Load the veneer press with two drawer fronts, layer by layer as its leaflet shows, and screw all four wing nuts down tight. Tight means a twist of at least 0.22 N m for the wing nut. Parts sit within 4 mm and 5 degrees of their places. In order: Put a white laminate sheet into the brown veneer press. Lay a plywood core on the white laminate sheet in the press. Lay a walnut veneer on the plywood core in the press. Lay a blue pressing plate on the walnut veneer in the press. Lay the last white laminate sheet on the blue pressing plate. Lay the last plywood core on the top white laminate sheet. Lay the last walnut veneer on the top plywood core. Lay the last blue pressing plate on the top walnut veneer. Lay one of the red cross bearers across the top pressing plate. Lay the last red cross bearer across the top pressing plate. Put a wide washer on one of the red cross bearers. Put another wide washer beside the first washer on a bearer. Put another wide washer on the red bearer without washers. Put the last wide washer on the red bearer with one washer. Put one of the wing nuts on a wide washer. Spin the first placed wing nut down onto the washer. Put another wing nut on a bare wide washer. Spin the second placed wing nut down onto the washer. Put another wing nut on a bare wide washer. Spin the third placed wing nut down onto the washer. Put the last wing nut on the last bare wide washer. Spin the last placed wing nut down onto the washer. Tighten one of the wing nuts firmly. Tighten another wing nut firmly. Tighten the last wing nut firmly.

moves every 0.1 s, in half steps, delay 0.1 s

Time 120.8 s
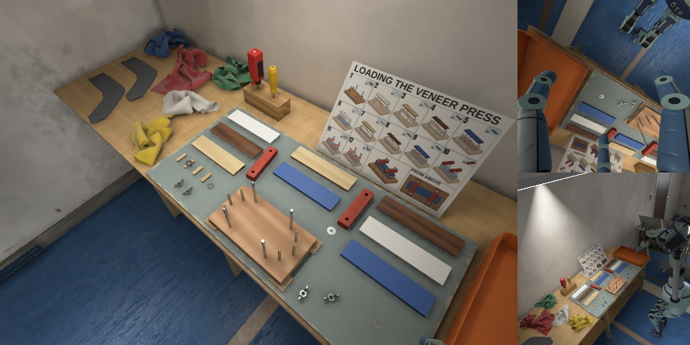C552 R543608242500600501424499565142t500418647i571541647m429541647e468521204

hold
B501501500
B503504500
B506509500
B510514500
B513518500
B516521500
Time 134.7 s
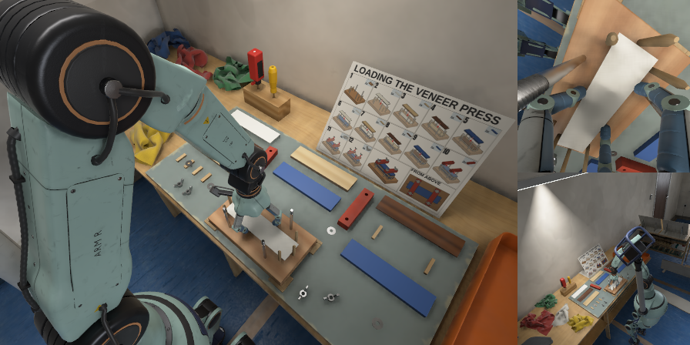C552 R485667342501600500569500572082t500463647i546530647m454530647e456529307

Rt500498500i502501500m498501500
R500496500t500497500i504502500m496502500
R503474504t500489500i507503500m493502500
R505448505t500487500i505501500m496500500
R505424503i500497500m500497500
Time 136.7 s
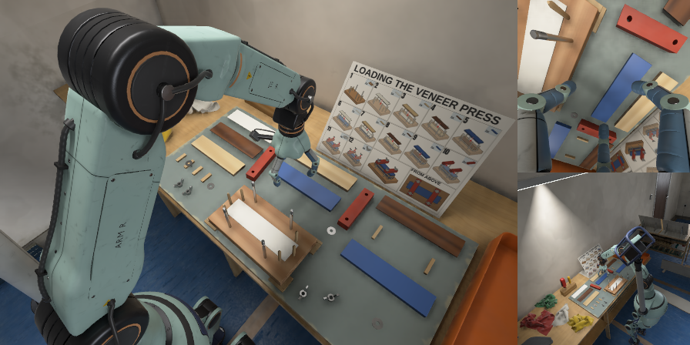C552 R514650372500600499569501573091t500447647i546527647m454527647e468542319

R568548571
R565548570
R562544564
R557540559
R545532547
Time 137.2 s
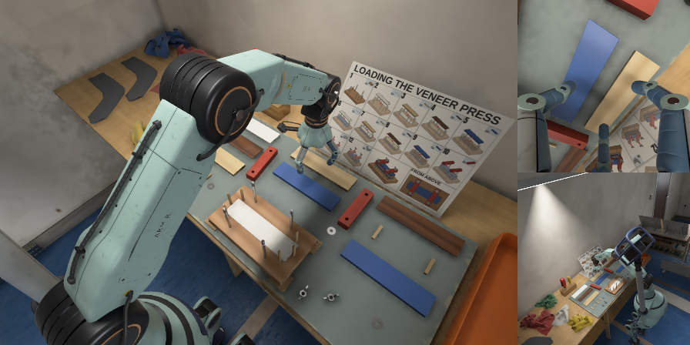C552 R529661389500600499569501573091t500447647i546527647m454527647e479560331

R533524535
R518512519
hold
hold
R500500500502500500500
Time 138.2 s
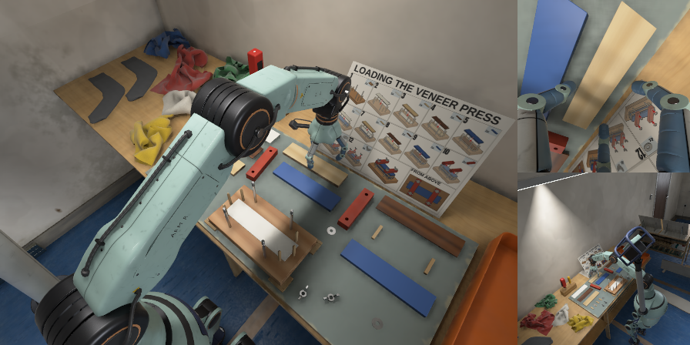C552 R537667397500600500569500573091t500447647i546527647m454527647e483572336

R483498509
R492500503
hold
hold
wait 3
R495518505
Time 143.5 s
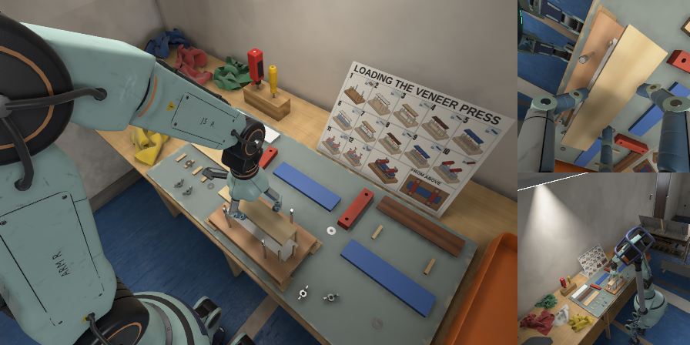C552 R484649341500600500569500572082t500467646i546534646m454534647e447523295

hold
hold
hold
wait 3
R505502493502500498500
R508504488503500495500
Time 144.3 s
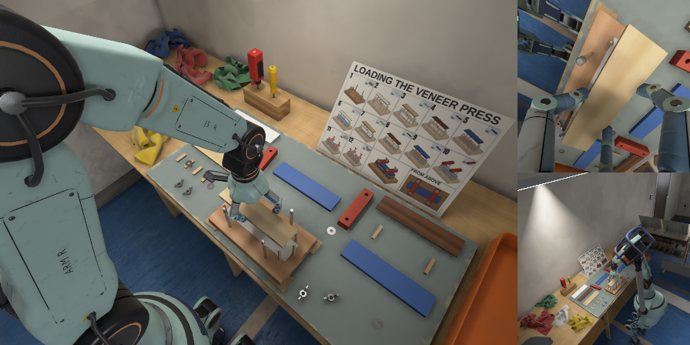C552 R485650340501600501569499572082t500467646i546534646m454534647e447523295

R506504491
R504502497502500498500
R500506500
R500512500
R500520500
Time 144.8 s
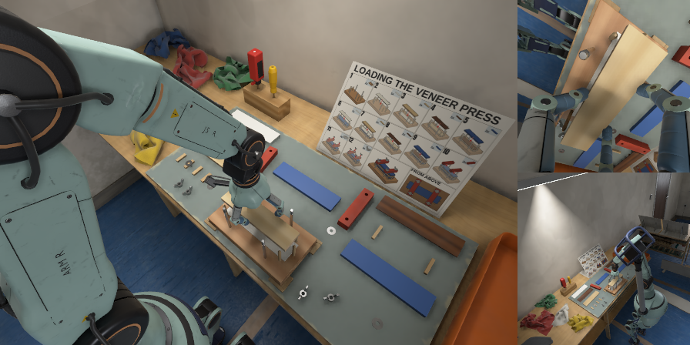C552 R486652339503600502569496572082t500467646i546534646m454534647e448523295

R500526500
R498528500
R498528500
R500528500
R500528500
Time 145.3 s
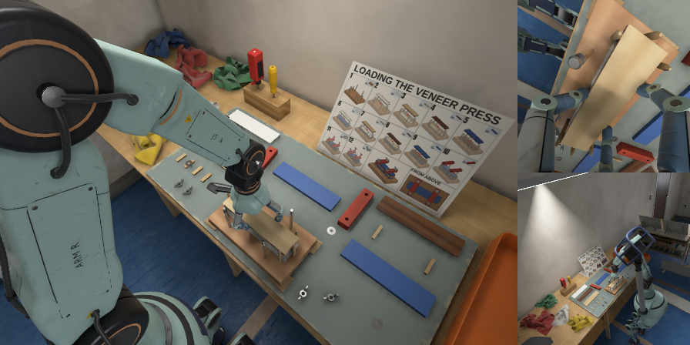C552 R486659339503600502569497572082t500467646i546534646m454534647e451525299

R500528500
R500528500
R500520500
R500512498
hold
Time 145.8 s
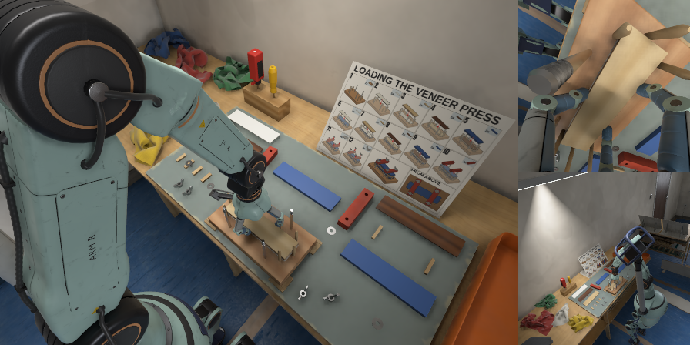C552 R486666339503600502569496572082t500467646i546534646m454534647e456528305

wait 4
Rt500499500i500496500m500496500
Rt500501500i500500501m500500501
Rt500498500i502501500m498501500
Rt500497500i504502500m496502500
Rt500487500i508501500m492502500
R500496502t500482500i508500500m491500500
R505478507t500486500i505497500m494497500
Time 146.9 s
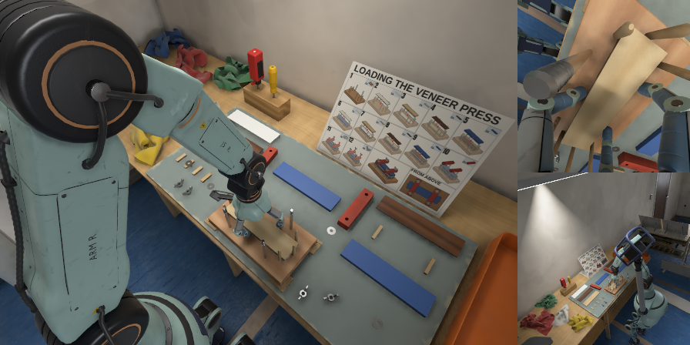C552 R486666339503600502569496572092t500461647i550536646m450536647e456528305

R510454510m500495500
R510428508i498496500m505494500
R505412503i495495500m507494500
R500410502i493495500m508495500
R498418502
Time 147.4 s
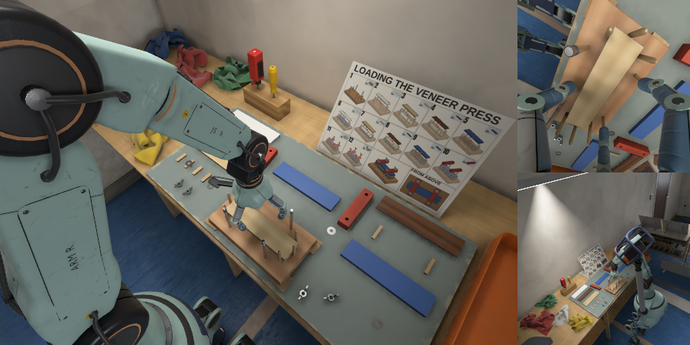C552 R487652341503600502569496572100t500447647i553531646m449530647e448523296

R498440513i496498500
R497460527i497498500
R491480550
R484492572
R479502589
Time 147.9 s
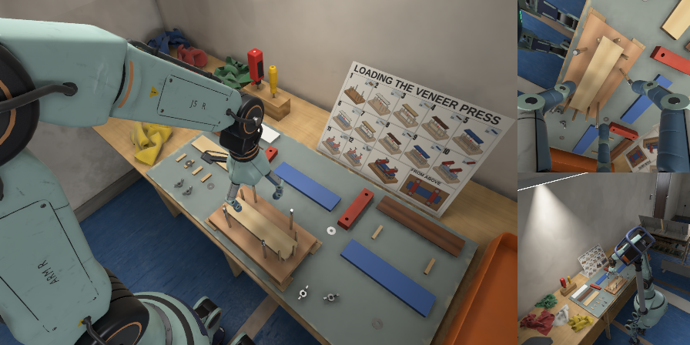C552 R485637349503600502569496572091t500446647i546527646m454527647e444521293

R475508602500500502500
R474520606
R475534602500500502500
R477542600500498502500
R478544603
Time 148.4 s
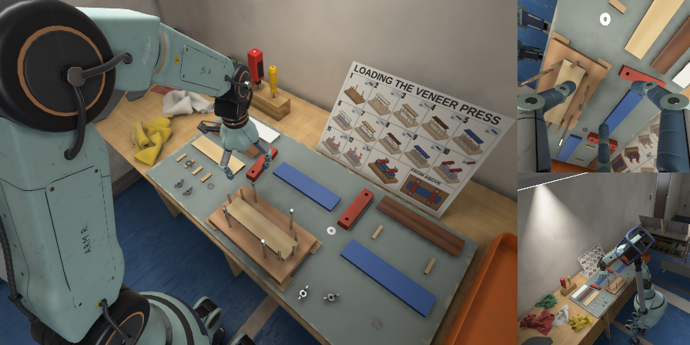C552 R479641373502600501569498572091t500446647i546526646m454527647e449528308

R476544604
R475546602
R475546602502500502500
R477546602
R477544602
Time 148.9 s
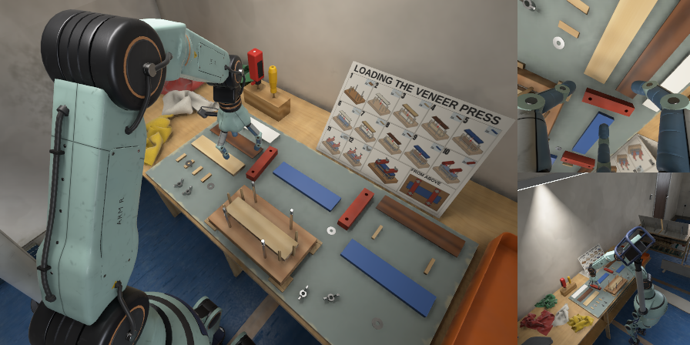C552 R473652401501600500568499573091t500446647i546526646m454527647e451542331

R477544602
R479544597500500502500
R479540589
R484532570
R489524551
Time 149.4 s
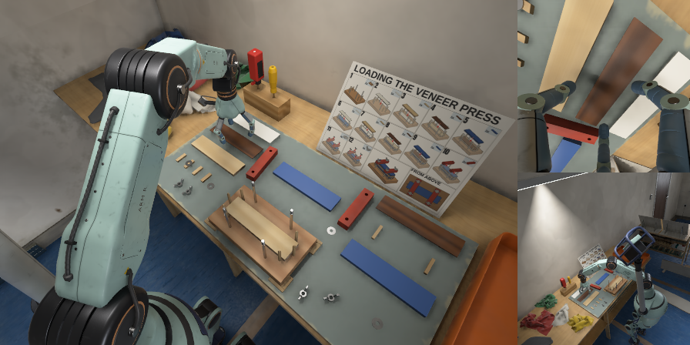C552 R466664428500600499568501573090t500446647i546526646m454527647e450568352

R495514527
hold
hold
R502498500
hold
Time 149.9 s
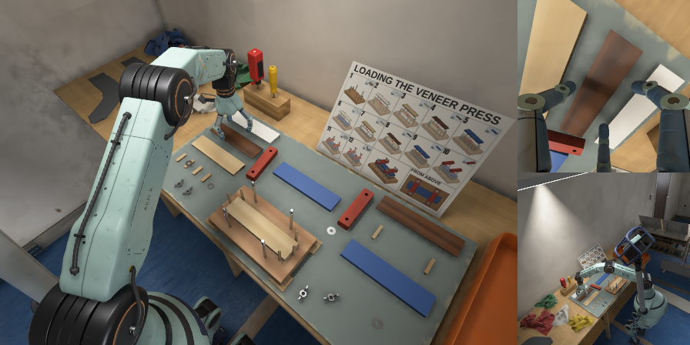C552 R465667433500600500568500573090t500446647i546526646m454527647e449572354

hold
hold
R496518501
R494536501
R496536501
R498526500
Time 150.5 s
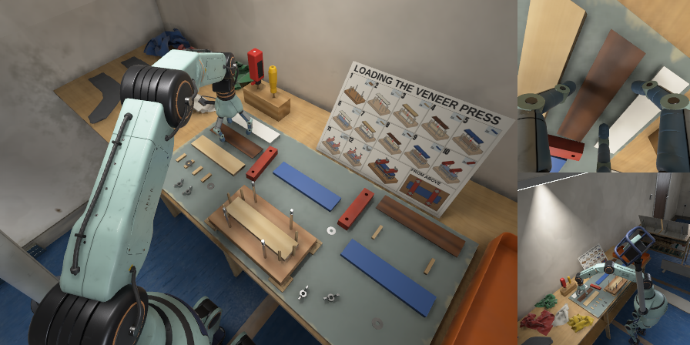C552 R464670434500600500568500573090t500446647i546526646m454527647e449574355

R500514500
hold
hold
hold
Rt500510500
hold
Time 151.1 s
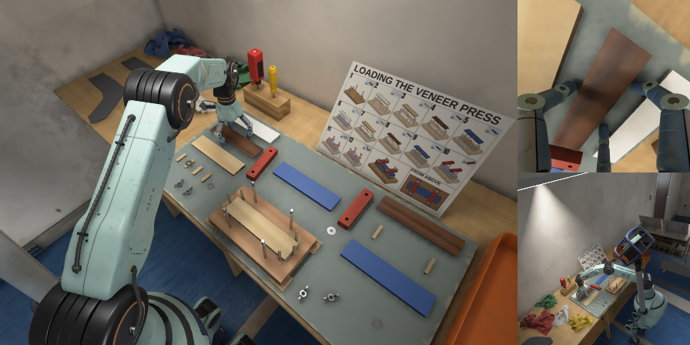C552 R464674434500600500568500573090t500447647i546526646m454527647e449576356

Rt500509500
Rt500508500
Rt500508500
Rt500508499
Rt500509499
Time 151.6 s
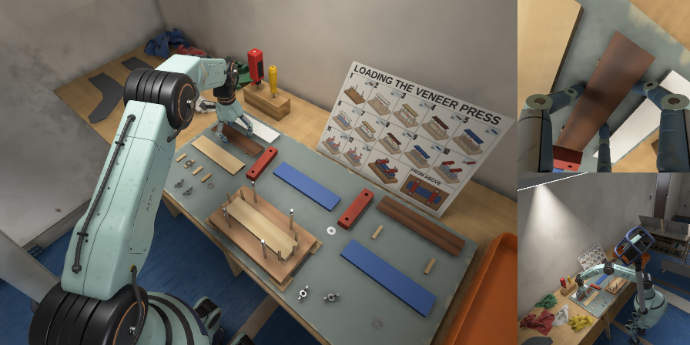C552 R464674434500600500568500573083t500459647i546528646m454528647e449576356

Rt500510498
Rt500510498
Rt500510498
Rt500510498
hold
R500498500
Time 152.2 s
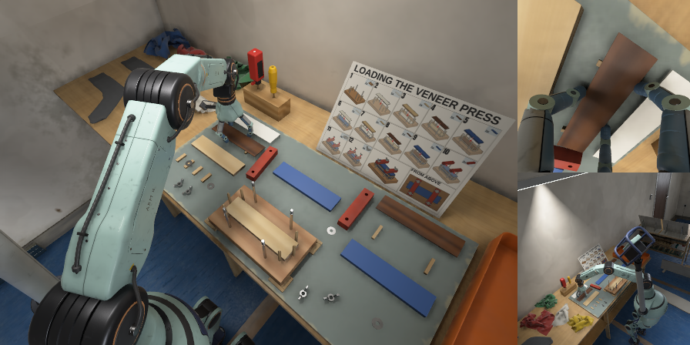C552 R464674434500600500568500573082t500463647i546530646m454531647e449576356

R500484498
R501466494
R503452481
R508448466
R514446443
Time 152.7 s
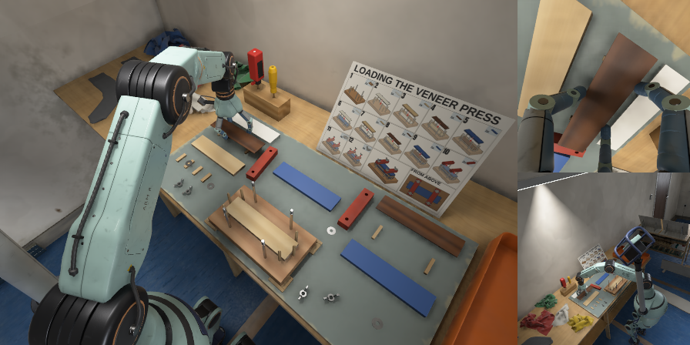C552 R465666431500600500568500573082t500463647i547530646m454531647e449570353

R519444422
R519444411
R520444409
R522444407
R520442407
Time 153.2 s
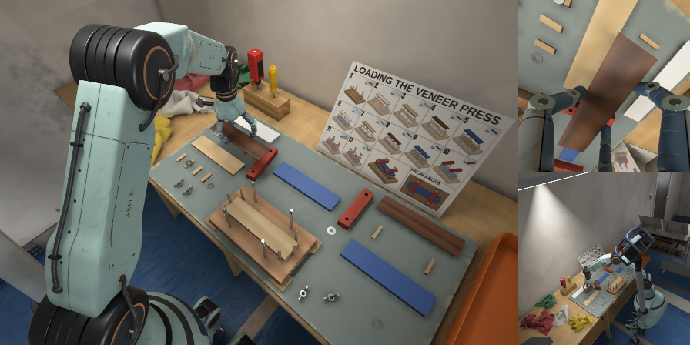C552 R470651409500600501568499573082t500463647i547530646m454531647e451548337

R520444407
R520448409
R522460407
R522476407
R523486400
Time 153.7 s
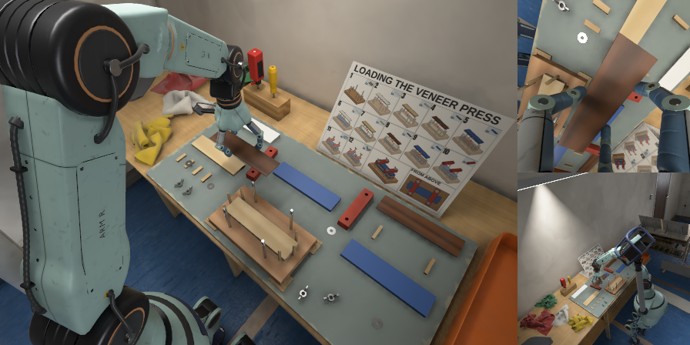C552 R475639384500600501568499573082t500463647i547530646m454531647e449532316

R522492397
R524496392
R524500394
R523504398
R521510411496500501500
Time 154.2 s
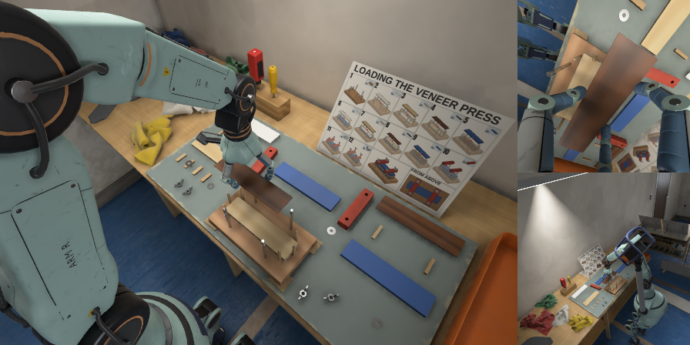C552 R482637356500600501568499573082t500463647i547530646m454531647e446523297

R516514430
R511516449
R505524473
R503534491
R500542500
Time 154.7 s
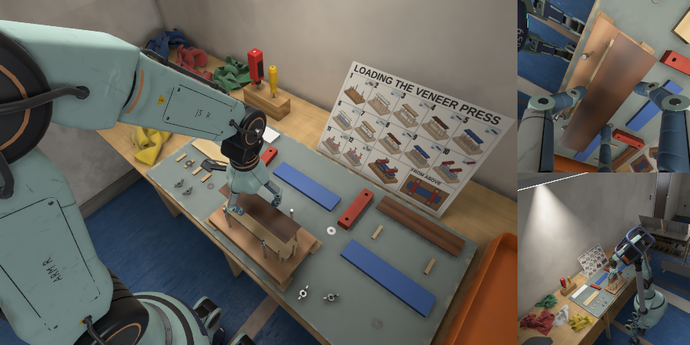C552 R485643341500600500568500573082t500463647i547530646m454531647e444521291

R500542502
R500536500
R500526498
R500512500
R500504500
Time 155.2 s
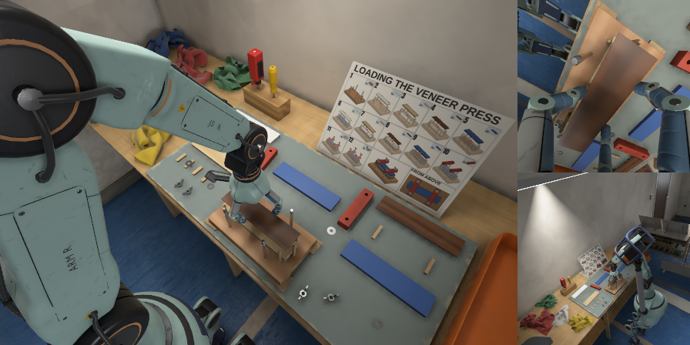C552 R485652341500600499568501573082t500463647i547530646m454531647e449524297

hold
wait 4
R498502500502500500500
R498506502
R500510502
R500516500
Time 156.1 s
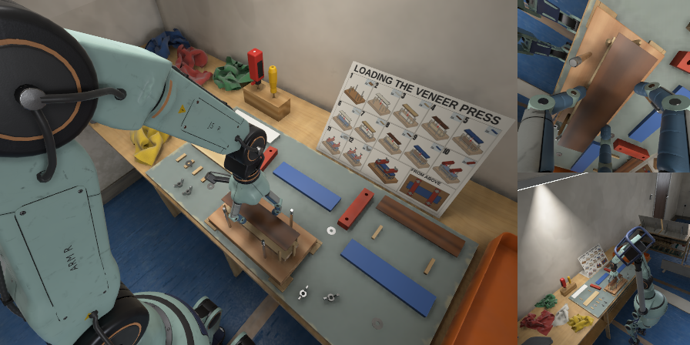C552 R485653342500600500568500573082t500463647i547530646m454531647e449524298

R500520500
R500524500
R500528500
R500530500
R500530498
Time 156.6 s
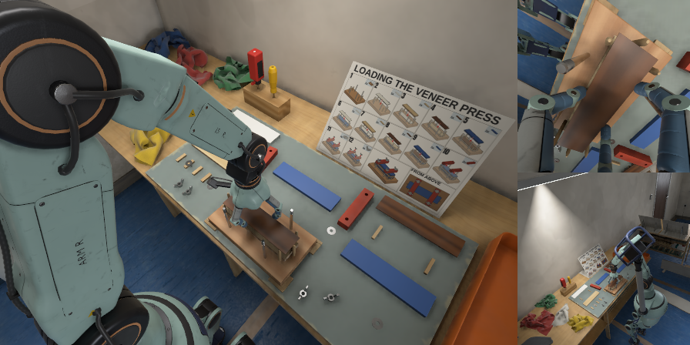C552 R485659342500600500569500573082t500463647i546531646m454531647e453527303

R500528500
R500520500
R498510500
R500504500
R500502500
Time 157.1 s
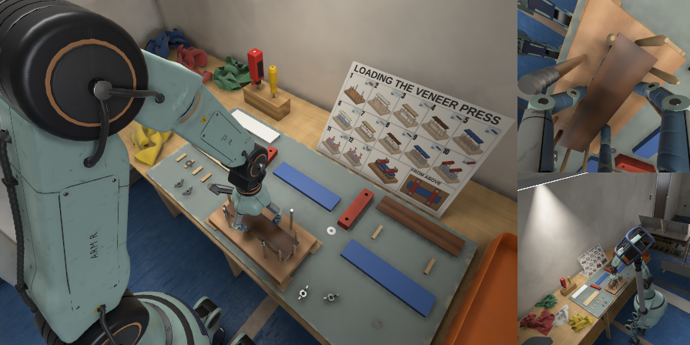C552 R485665342500600500569500573082t500463647i546531646m454531647e455528305

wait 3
Rt500502500i500498500m500498500
Rt500499500i500500501m500500501
Rt500498500i502501500m498501500
R500496500t500497500i504502500m496502500
R503474504t500488500i506502500m493502500
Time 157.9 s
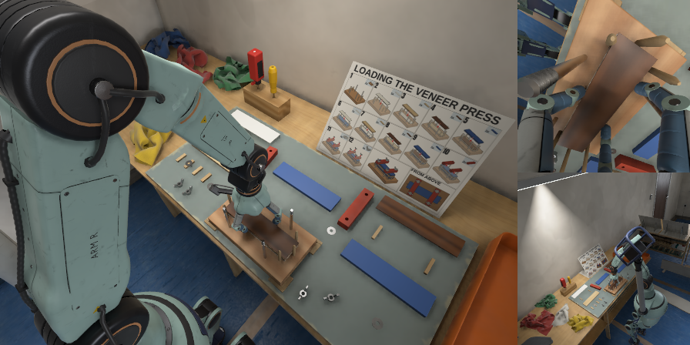C552 R485665342500600500569500573086t500460647i547532647m453532647e455528305

R505448507t500486500i506501500m494500500
R505422503t500490499i501498500m499498499
R502410500500502500500i496496500m504496499
R502416502i493494500m506495500
R505430505m505496500
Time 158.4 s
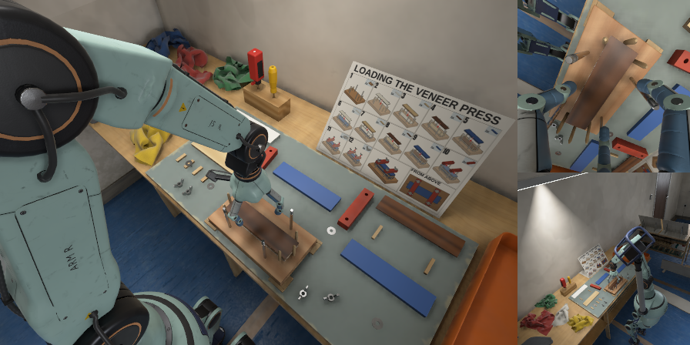C552 R485649343500600501569499573098t500447647i551531647m449531647e448523296

R513450514
R522470522498500500500
R537490538
R550504550
R555524557
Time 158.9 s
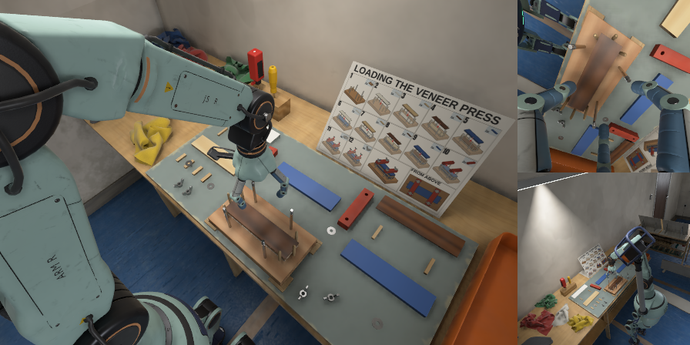C552 R492637349500600500569500572090t500447646i546527647m454527647e448523296

R555542559
R558556561
R560564563
R562568564502498500500
R562568564
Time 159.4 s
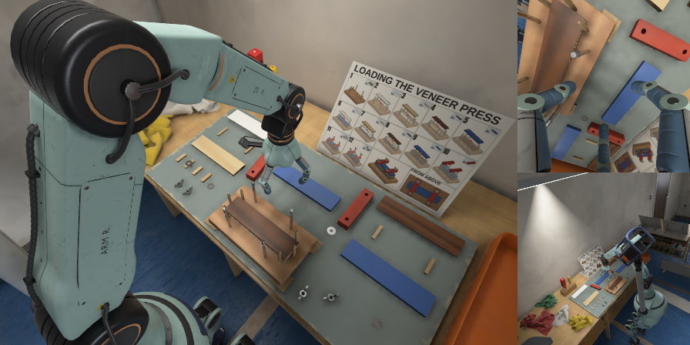C552 R505648363499600499569501572090t500447646i546527647m454527647e461533311

R558564561
R551558556
R541546546
R530534533
R517518517
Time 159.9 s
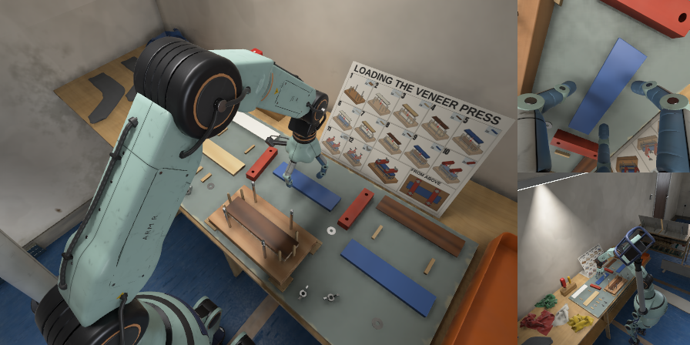C552 R520664379499600500568501573090t500447646i546527647m454527647e474551326

R505506505
hold
hold
hold
hold
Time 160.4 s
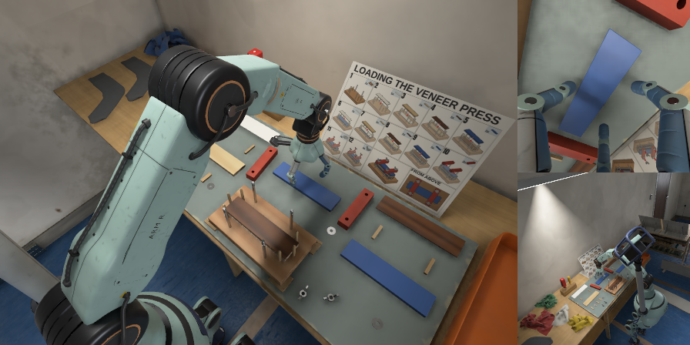C552 R522667381500600500568500573090t500447646i546527647m454527647e476554327

hold
R498518498
R495536497
R495538497
R498526498
R498514500
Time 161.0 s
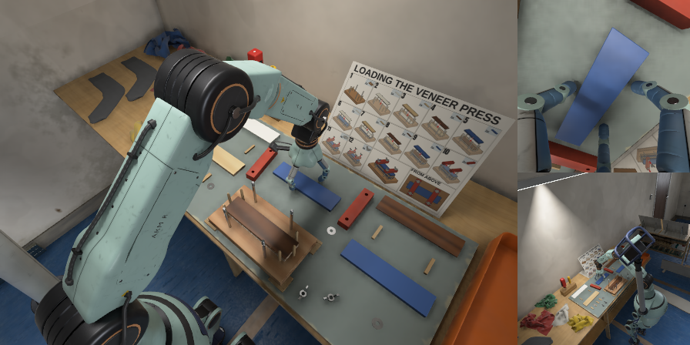C552 R522672380500600500568500573090t500447646i546527647m454527647e477556329

hold
R500500500
hold
Rt500510500
Rt500513500
Rt500513500
